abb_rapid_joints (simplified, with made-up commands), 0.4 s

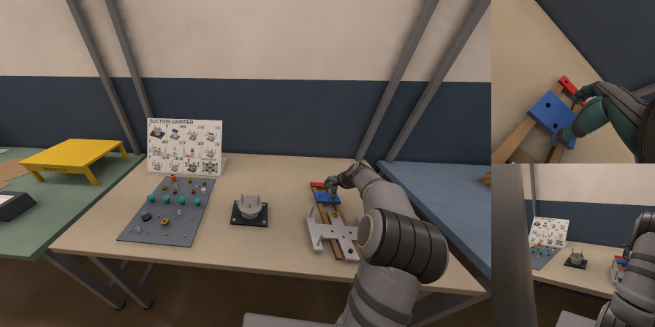R joints 22 26 2 85 20 36 -34, 585 -143 47, 0 0 -100, 100 1 0, 71, tips 13 -3 105, 18 80 106, 3 80 106. Torso joints 400. Base. Camera 28 168 563, 82 9 -57, 11 -99 0
MoveAbsJ [22.5,26.2,2.4,84.7,20.0,35.8,-33.7], v10, fine, tool0;
g_MoveTo 70.6;
Set_thumb [12.8,-3.3,104.9];
Set_index [17.6,80.0,105.5];
Set_middle [3.4,79.9,105.7];
Set_torso [400.4];
Set_base [0.0,0.0,0.0];

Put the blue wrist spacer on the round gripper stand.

MoveAbsJ [23.6,27.7,3.8,87.0,21.5,33.0,-36.5], v60, fine, tool0;
g_MoveTo 47.4;
Set_thumb [12.8,9.2,104.9];
Set_index [17.6,69.5,105.7];
Set_middle [3.4,68.4,105.6];
Set_base [0.1,-0.2,0.0];
